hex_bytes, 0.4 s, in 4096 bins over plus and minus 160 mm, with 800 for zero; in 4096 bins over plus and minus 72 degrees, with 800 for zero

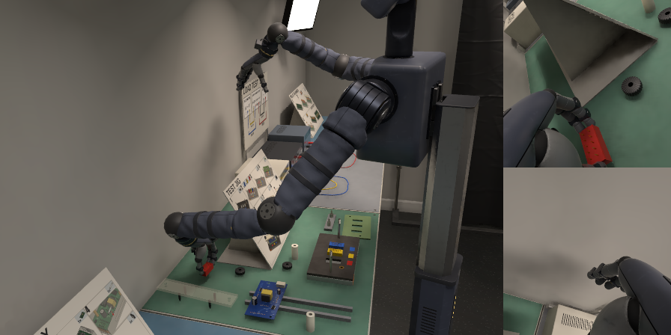R -12 311 1618, 0 100 0, -85 0 53, 96, tips 15 -12 123, 21 106 124, 4 106 125, -13 107 122, -28 104 102. L -177 772 1157, 0 100 0, -41 0 -91, 42, tips 15 -17 124, 24 -74 125, 6 -74 125, -10 -41 57, -22 -41 52. Base. Camera 822, -2 36 93, 100 5 0

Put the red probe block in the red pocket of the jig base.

8008008008008008000008008008008008008008008008008008008008008008009588134A78077F9AB3B798008008008008008008008008007F57ED7F37F97EA7EB800800800
